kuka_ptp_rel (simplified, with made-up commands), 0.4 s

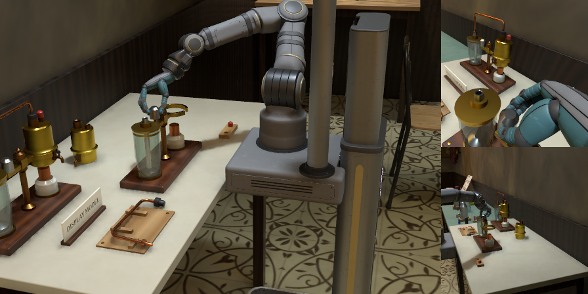R joints 93 58 104 134 -40 32 24, 398 104 186, -17 51 -84, 95 31 -1, 20, tips 13 22 104, 20 55 105, 6 56 104. Torso joints 519. Base. Camera -230 1491 733, 28 -87 -40, -96 -29 -3

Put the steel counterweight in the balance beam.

PTP_REL {A1 -0.61, A2 -0.20, A3 -2.43, A4 0.86, A5 -0.97, A6 -2.09, A7 -0.50}
GRIP(5.9)
